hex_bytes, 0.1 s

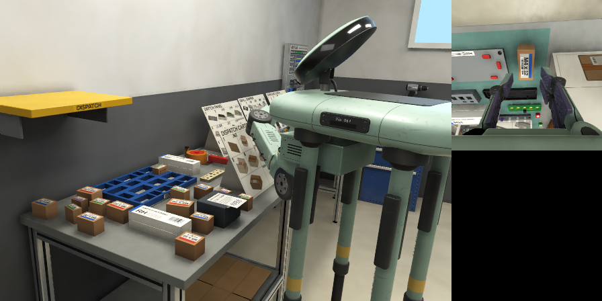R 339 451 1709, -18 98 11, -53 0 -85, 51. Base. Camera 553, 1 26 97, 100 -4 0

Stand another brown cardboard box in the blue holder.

8027FE807800800800923800800800
